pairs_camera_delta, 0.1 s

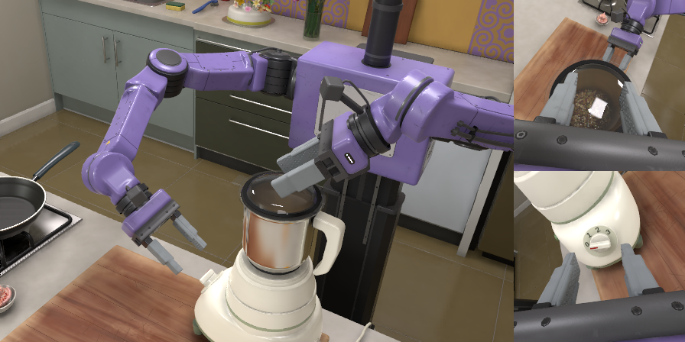R -126 154 949, 70 72 -1, -64 61 -47, 52. L 42 6 764, -80 43 41, 16 -51 85, 53. Camera 806, 7 -85 -52

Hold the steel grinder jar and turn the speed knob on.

R: position x=-1 y=+2 z=-1 rotation rx=+0.1 ry=+0.0 rz=+0.0 | L: position x=-3 y=+14 z=+7 rotation rx=+0.1 ry=+0.4 rz=-0.5
